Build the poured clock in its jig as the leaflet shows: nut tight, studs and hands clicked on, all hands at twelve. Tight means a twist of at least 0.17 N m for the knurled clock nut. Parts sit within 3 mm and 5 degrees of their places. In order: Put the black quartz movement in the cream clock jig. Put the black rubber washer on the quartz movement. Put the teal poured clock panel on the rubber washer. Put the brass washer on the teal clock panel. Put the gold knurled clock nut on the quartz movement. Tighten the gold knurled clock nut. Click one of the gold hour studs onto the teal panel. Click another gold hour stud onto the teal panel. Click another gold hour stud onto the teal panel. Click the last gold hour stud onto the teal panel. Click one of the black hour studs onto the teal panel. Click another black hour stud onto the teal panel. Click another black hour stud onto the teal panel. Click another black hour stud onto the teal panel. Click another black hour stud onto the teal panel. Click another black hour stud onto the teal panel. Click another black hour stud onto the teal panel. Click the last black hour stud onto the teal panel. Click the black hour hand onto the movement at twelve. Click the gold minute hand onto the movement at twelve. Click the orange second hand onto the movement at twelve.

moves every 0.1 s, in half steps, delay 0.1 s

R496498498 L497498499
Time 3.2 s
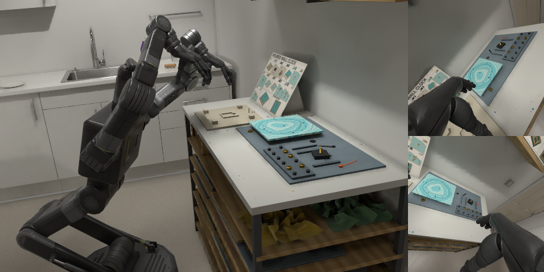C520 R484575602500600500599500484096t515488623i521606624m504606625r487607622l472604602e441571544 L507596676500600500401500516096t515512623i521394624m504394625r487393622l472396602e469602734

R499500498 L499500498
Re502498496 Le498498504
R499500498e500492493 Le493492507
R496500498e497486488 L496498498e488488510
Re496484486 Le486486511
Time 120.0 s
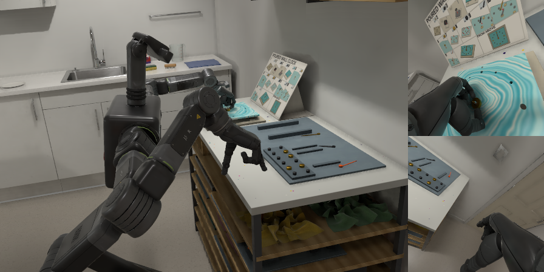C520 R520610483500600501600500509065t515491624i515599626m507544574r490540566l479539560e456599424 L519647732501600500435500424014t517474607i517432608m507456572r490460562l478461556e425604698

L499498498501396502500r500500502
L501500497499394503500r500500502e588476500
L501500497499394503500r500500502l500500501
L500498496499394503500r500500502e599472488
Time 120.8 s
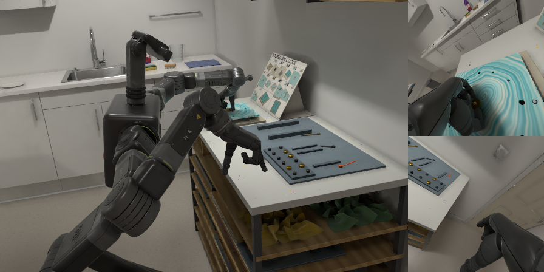C520 R520610483500600501600500509065t515491624i515599626m507544574r490540566l479539560e455598424 L519647731501600501569500428014t517474607i517432608m507456574r490460566l479461559e458597695

L499498498498462501500t500500499
L497496499500482500500
L499496498500494500500
L499498498
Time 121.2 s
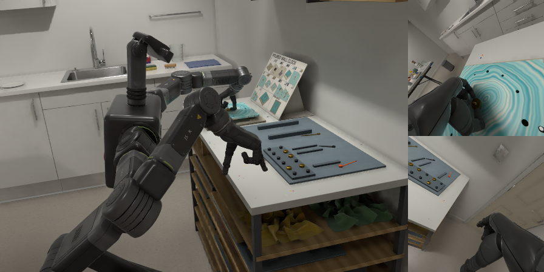C520 R520610483500600501600500509065t515491624i515599626m507544574r490540566l479539560e455599424 L519647731500600500585500447014t517474606i517432608m507456574r490460566l479461559e466596692

hold
Lt500498500i500503500
Lt500496500i500505500
hold
Lt500501500i501505500
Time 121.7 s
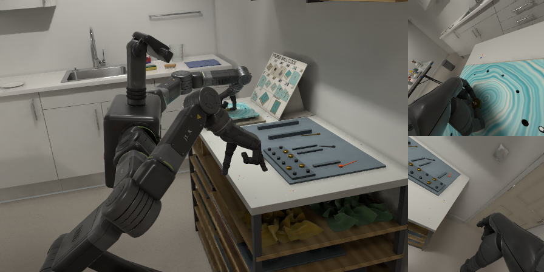C520 R520610483500600501600500509065t515491624i515599626m507544574r490540566l479539560e455599424 L519647731500600500585500447011t517472606i518436608m507456574r490460566l479461559e467596692

Lt500500499i500501500
Lt500496499i501505498m500500498r500500498l500499499
Lt500491497i501507496m500500497r500500497l501500497
Lt501491497m500500497l501499497
L497498499500502500500t501492498i501507497m500500497r500500497
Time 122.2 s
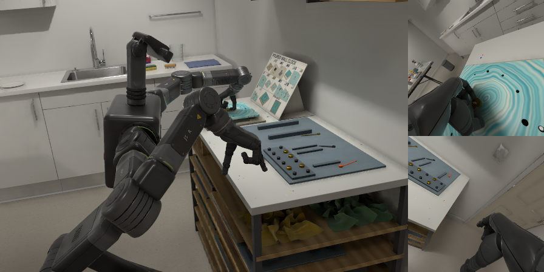C520 R520610483500600501600500509065t515491624i515599626m507544574r490540566l479539560e455599424 L519647731500600500585500447009t517471606i518437608m507456572r490460564l479461558e467596692

L497498499500512500500t501496498i501505498m500500497r500500497l501500498
L498498501500528500500m500500497l500500498
L497500502500550500500t500495498i501506497m500500497r500500497l500500498
L498500504500568500500t500494498i501507497m500500497l500500498
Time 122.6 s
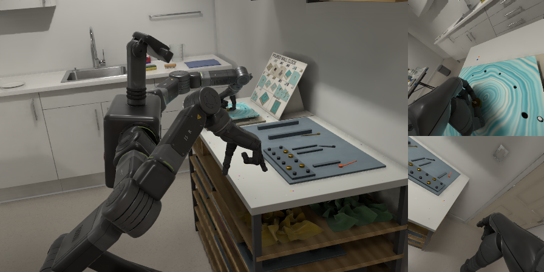C520 R520610483500600501600500509065t515491624i515599626m507544574r490540566l479539560e455599424 L519647731500600500576500435009t518471606i518437608m507456568r490460561l479461555e464596693

L498500504500586500500t500493497i502509496m500500497r500499497l500499498
L498500504500600500500t500492496m500500497l500499498
L499500503500606500500t501491496i502510495m500500497l500499498
L500500504500606500500t501490496i502511495m500499498r499499498
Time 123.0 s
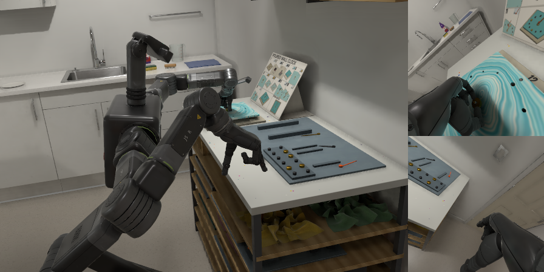C520 R520610483500600501600500509065t515491624i515599626m507544574r490540566l479539560e455599424 L519647731500600500521500402009t517471606i518437608m507456565r490459558l479460552e448598697

L502500503502606499500l500499499
L502500503502606499500m500499499r500499499
L504500502500602500500
L503500501499600498500r500498499e455516496
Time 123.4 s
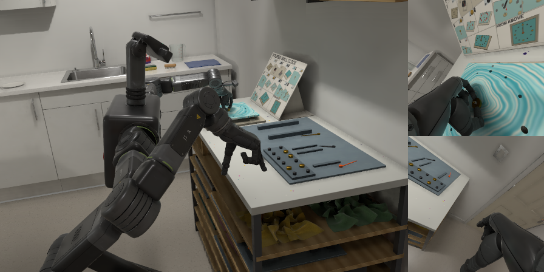C520 R520610483500600501600500509065t515491624i515599626m507544574r490540566l479539560e455599424 L519647732499600500448500415009t517471607i519437608m507455563r490459556l478459551e430602698

L503500501499596498500
L504500500501592497500
L504500500501588497500
L503500498499588498500
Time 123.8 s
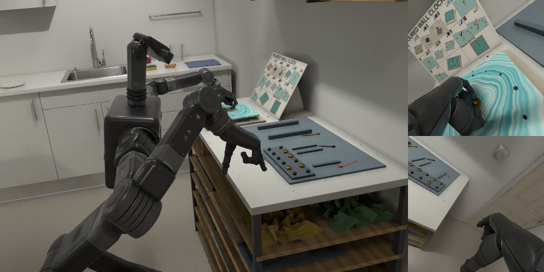C520 R520610483500600501600500509065t515491624i515599626m507544574r490540566l479539560e456599424 L520647732500600500403500475009t517470607i519437608m507455563r490457556l478458551e425604698

L503500498500588500500
L503500498502584499500e562480503
L502500496502578499500
Re497498499 L502500496502560499500e563478497
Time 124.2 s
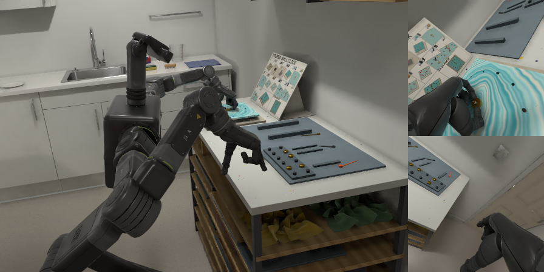C520 R520609484500600501600500509065t515491624i515599626m507544574r490540566l479539560e456599424 L520647732500600500404500529009t517470607i519437608m507455563r490457556l478458551e433602699

L502500496500540500500
L502498496500520500500
hold
hold
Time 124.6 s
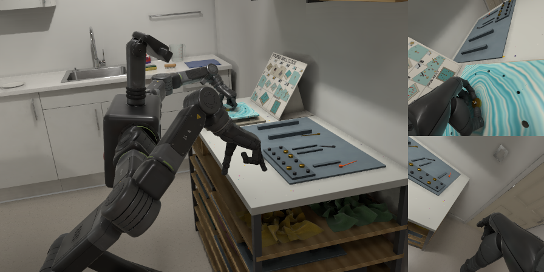C520 R520610484500600501600500509065t515491624i515599626m507544574r490540566l479539560e455599424 L520647732501600500414501552009t517470607i519437608m507455563r490457556l478458551e443598698

L501500497500496500500t502493497i501508496
L501500497500492500500t501498499i500503499
L501500497500484500500t500501500i500499500
L501500497501472502500t500502500
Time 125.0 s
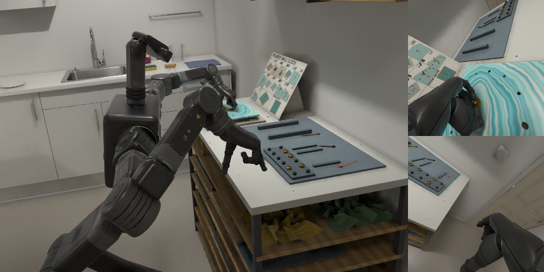C520 R520610483500600501600500509065t515491624i515599626m507544574r490540566l479539560e455599424 L520647732501600499413501548009t517470607i518437608m507455563r490457556l478458551e442599698

L500500500501450502500t500503500i500498500
L498498501500432500500t500503500i500497500
L497496499502420499500t500503500
L499496498502414499500t500501500
